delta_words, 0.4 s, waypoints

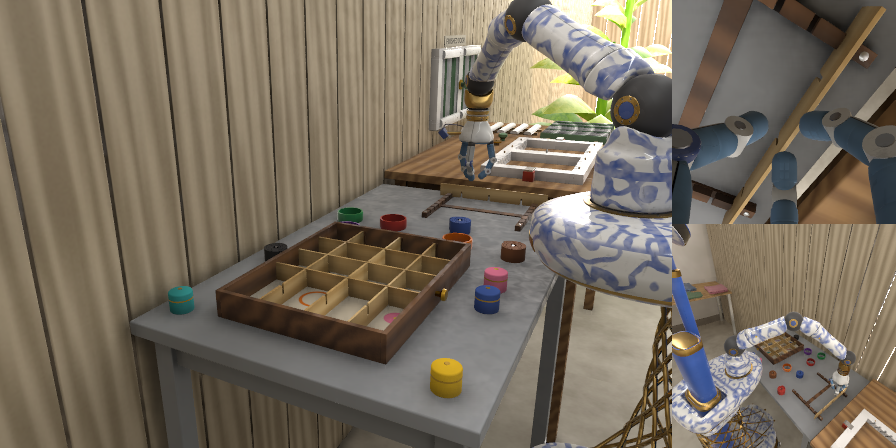R 374 378 1525, 0 100 -1, 50 1 87, 25, tips 0 -21 146, 18 10 147, -17 10 146. Base. Camera 458, -1 32 95, 100 2 0

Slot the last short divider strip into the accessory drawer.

R right 11 down 15 away 16 tipaway 1 close 1t500501500i500500500m500500500 B500500500
